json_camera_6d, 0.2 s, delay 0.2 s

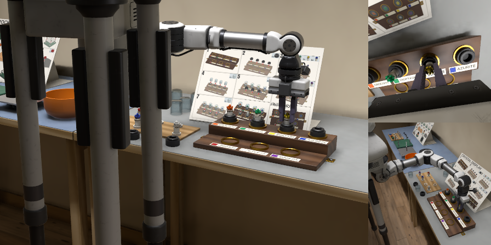R 310 -14 1632, 0 96 30, 87 14 -48, 21. Base. Camera 1355, 0 -96 -29
{"arm": {"position": [0.310, -0.014, 1.632], "rotation": [0.497, -0.258, 0.829, 0.868, 0.144, -0.476], "gripper": 0.021}, "base": [0.000, 0.000, 0.000]}

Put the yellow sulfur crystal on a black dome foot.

{"arm": {"position": [0.310, -0.014, 1.632], "rotation": [0.497, -0.257, 0.829, 0.868, 0.144, -0.476], "gripper": 0.040}, "base": [0.000, 0.000, 0.000]}
